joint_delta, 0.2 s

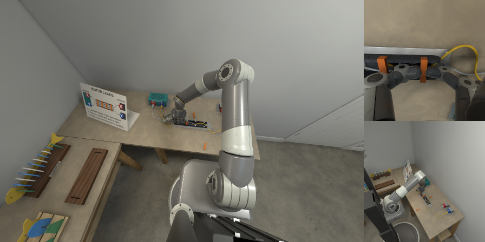R joints -1 59 34 103 -60 38 -36, 531 276 822, 0 8 -100, -3 100 8, 5, tips 0 -17 155, 30 125 156, 0 11 158, -30 122 160. Torso joints 839. Base. Camera 8 167 1694, 52 8 -85, 15 -99 0

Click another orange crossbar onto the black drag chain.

R502493504504503504497495t500512495i500500500m500479488r500501499
